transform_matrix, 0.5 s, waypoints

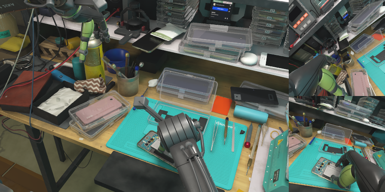R 460 -282 44, 8 34 -94, 97 -22 0, 18, tips 15 23 124, 15 68 125, 6 45 63, -10 43 57, -22 41 51. L 541 -33 230, 0 0 -100, -100 0 0, 96, tips 15 12 123, 21 -106 124, 4 -106 125, -13 -107 122, -28 -104 102. Camera -55 -448 642, 71 32 -63, 41 -91 0
right matrix: 0.211 0.974 0.077 0.460 0.912 -0.224 0.343 -0.282 0.352 -0.002 -0.936 0.044; gripper: 0.018; thumb: 0.015 0.023 0.124; index: 0.015 0.068 0.125; middle: 0.006 0.045 0.063; ring: -0.010 0.043 0.057; little: -0.022 0.041 0.051
left matrix: 0.000 -1.000 -0.002 0.541 -1.000 0.000 0.002 -0.033 -0.002 0.002 -1.000 0.230; gripper: 0.096; thumb: 0.015 0.012 0.123; index: 0.021 -0.106 0.124; middle: 0.004 -0.106 0.125; ring: -0.013 -0.107 0.122; little: -0.028 -0.104 0.102

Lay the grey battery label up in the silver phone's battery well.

right matrix: 0.210 0.975 0.076 0.461 0.912 -0.223 0.343 -0.282 0.351 -0.003 -0.936 0.038; gripper: 0.002; thumb: 0.015 0.027 0.123; index: 0.015 0.065 0.124; middle: 0.006 0.044 0.065; ring: -0.010 0.042 0.059; little: -0.021 0.041 0.053
left matrix: -0.001 -1.000 0.000 0.541 -1.000 0.001 0.001 -0.033 -0.001 0.000 -1.000 0.231
